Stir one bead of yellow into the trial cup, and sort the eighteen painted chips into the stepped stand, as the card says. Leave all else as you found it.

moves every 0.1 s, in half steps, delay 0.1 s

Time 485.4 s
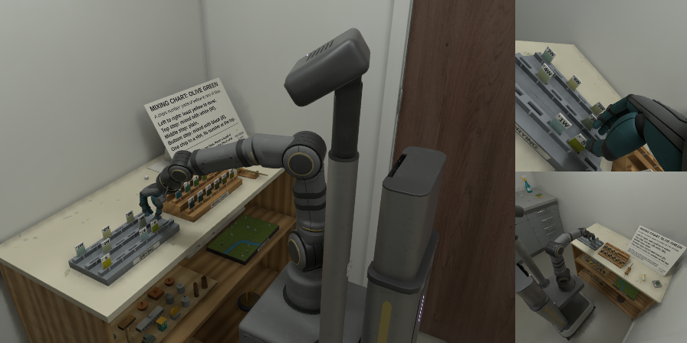C528 R423665494490599506415488551016t513525604i518553605m504554605e525605459

hold
hold
hold
R501500504
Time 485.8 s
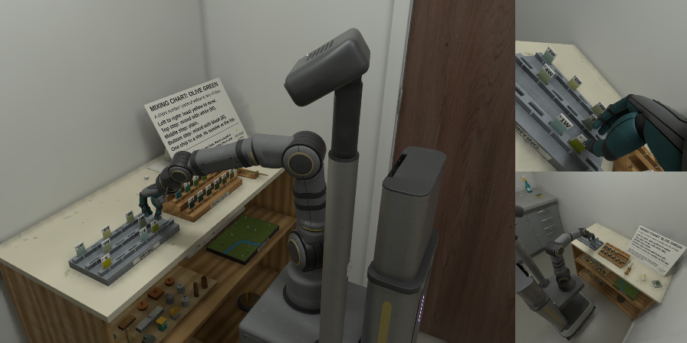C528 R423665494490599506415488551016t513525604i518553605m504554605e525605459

hold
hold
hold
hold
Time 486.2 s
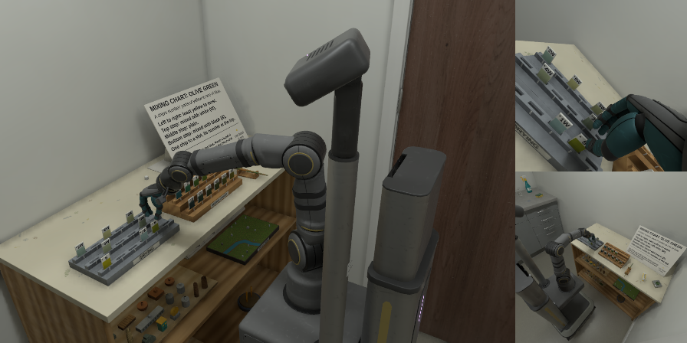C528 R423665494490599506415488551016t513525604i518553605m504554605e525605459

R500520500
R500538500
R500552500
R501550502
